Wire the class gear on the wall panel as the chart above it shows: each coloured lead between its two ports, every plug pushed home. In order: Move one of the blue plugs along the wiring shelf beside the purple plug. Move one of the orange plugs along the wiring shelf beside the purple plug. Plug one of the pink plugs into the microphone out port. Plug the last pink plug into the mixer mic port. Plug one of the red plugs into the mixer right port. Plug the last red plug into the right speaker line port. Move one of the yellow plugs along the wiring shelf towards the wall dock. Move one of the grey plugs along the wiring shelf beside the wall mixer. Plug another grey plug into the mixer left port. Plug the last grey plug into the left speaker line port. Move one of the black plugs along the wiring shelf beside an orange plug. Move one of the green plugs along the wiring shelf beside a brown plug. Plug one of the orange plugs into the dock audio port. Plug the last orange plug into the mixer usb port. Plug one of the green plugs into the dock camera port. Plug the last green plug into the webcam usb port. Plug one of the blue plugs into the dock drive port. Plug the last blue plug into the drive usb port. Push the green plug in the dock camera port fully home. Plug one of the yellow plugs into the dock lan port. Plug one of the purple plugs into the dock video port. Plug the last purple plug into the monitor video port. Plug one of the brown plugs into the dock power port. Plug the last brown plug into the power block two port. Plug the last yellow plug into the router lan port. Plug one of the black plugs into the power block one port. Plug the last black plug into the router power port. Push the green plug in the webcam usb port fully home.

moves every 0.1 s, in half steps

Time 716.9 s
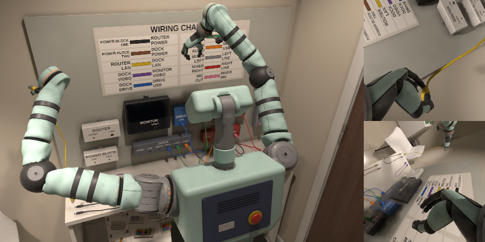C529 R514576529512584553402519494031t513517605i517561605m504561605e578585489 L369595475410541515483500401004t515473591i515450593m506462553e406622391

L495510496
L493510497
L494510499
L496512498
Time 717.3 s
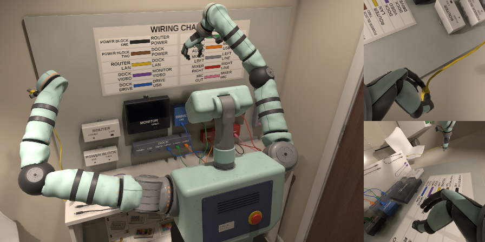C529 R514576529512584553402519494031t513517605i517561605m504561605e578585489 L367598475410541515483500401004t514473591i515450593m506462553e406622388

L496512498
L496510498
L496510498
L494510499
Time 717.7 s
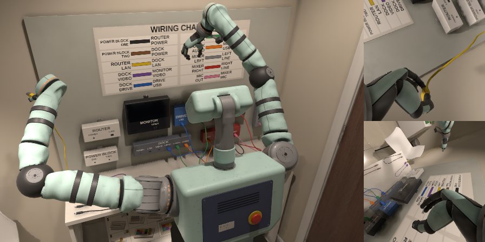C529 R514576529512584553402519494031t513517605i517561605m504561605e578585489 L366602475410541515483500401004t514473591i515450593m506462553e407621385

L494510499t504479487
L496508498
L501504497
L503500498
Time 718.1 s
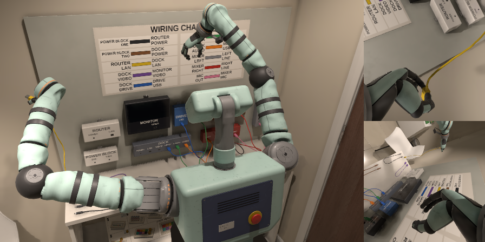C529 R514576529512584553402519494031t513517605i517561605m504561605e578585489 L364604475410541515483500401004t516473591i515451593m506462553e408620383

L503498498
L503498498
L503498498
L503498498
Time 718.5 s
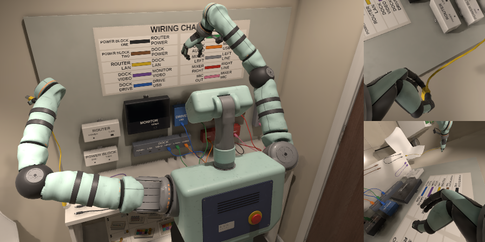C529 R514576529512584553402519494031t513517605i517561605m504561605e578585489 L364604475410541515483500401004t516473591i515451593m506462553e408620383

L503498498
L503498498
L503498498
L503498498
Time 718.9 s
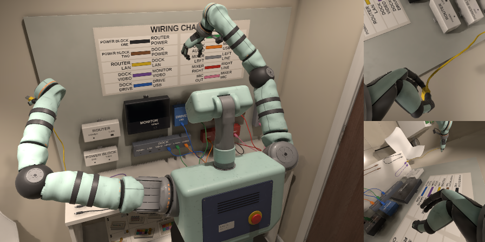C529 R514576529512584553402519494031t513517605i517561605m504561605e578585489 L364605475410541515483500401004t516473591i515451593m506462553e408620383

L503498498
hold
L503498498
hold
